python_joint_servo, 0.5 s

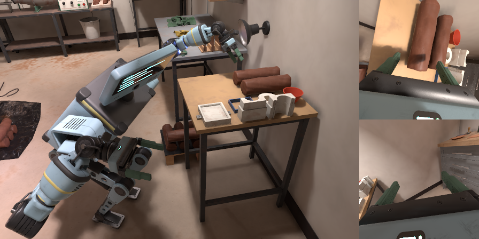R joints 50 80 40 138 59 -61 -132, 532 -384 948, 99 8 -8, 8 -100 -4, 110. L joints 7 110 62 73 -72 76 37, 641 550 886, 62 -16 -77, 41 -77 49, 94. Torso joints 88. Base. Camera 807 -878 1507, -28 75 -59, 94 32 -4
right.servo_j([0.869, 1.404, 0.691, 2.414, 1.029, -1.071, -2.310])
right.gripper.move(0.110)
left.servo_j([0.124, 1.918, 1.089, 1.268, -1.248, 1.328, 0.651])
left.gripper.move(0.094)
torso.move(0.088)
base.move(0.000, 0.000, 0.000)

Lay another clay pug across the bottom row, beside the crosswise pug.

right.servo_j([0.869, 1.403, 0.691, 2.413, 1.030, -1.070, -2.312])
left.servo_j([0.117, 1.934, 1.088, 1.260, -1.242, 1.315, 0.657])
